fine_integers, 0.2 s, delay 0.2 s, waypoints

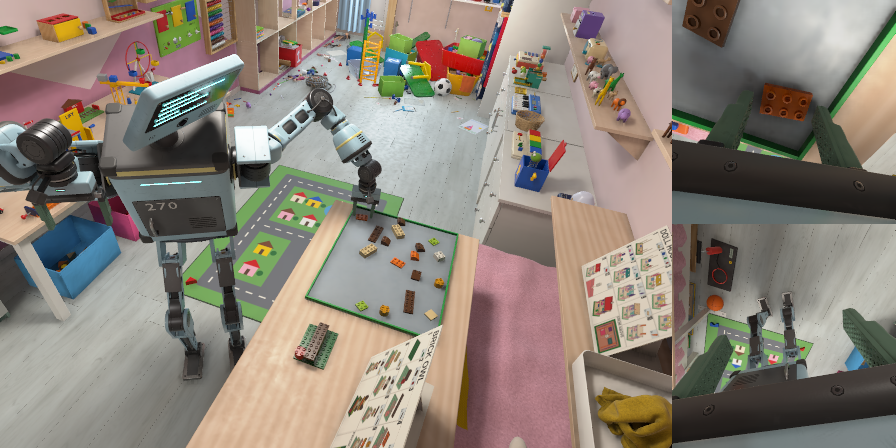R 399 -164 425, 0 0 -100, 0 -100 0, 110. L -15 673 29, 0 0 -100, -35 -94 1, 59. Base. Camera 1216 213 1081, -73 21 -65, 21 97 8
39948,-16376,42546,-31402,-4,-36,11000,-1462,67311,2894,30865,-5562,-51,5942,0,0,0

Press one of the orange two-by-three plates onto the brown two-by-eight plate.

39955,-16387,42599,-31411,-2,2,11000,-1483,67316,1822,30881,-5550,-74,5942,2,-12,-2
